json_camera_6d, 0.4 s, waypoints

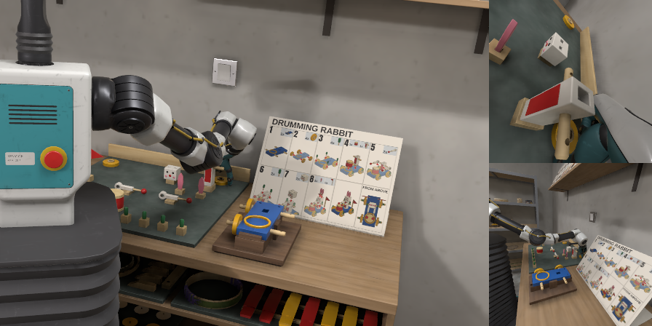R -81 53 1895, 8 86 50, -78 -26 57, 43, tips 15 7 124, 15 87 126, 7 43 74, -10 40 66, -21 39 59. Base. Camera 690, 9 -94 -32
{"arm": {"position": [-0.081, 0.053, 1.895], "rotation": [-0.619, 0.436, -0.653, -0.782, -0.262, 0.566], "gripper": 0.043, "thumb": [0.015, 0.007, 0.124], "index": [0.015, 0.087, 0.126], "middle": [0.007, 0.043, 0.074], "ring": [-0.010, 0.040, 0.066], "little": [-0.021, 0.039, 0.059]}, "base": [0.000, 0.000, 0.000]}

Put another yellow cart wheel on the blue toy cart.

{"arm": {"position": [-0.081, 0.053, 1.895], "rotation": [-0.620, 0.437, -0.652, -0.781, -0.262, 0.567], "gripper": 0.039, "thumb": [0.015, 0.009, 0.124], "index": [0.015, 0.085, 0.126], "middle": [0.007, 0.044, 0.073], "ring": [-0.010, 0.040, 0.065], "little": [-0.021, 0.039, 0.059]}, "base": [0.000, 0.000, 0.000]}
